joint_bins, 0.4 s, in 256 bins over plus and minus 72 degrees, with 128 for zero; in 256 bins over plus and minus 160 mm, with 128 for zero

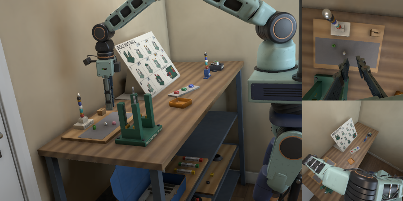R joints -34 52 -25 74 22 55 166, 623 210 94, 8 0 -100, 36 -93 3, 25. Torso joints 430. Base. Camera -129 1299 516, 44 -84 -31, -90 -43 -12

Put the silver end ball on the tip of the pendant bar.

131 141 131 106 128 142 127 46 128 128 128 128
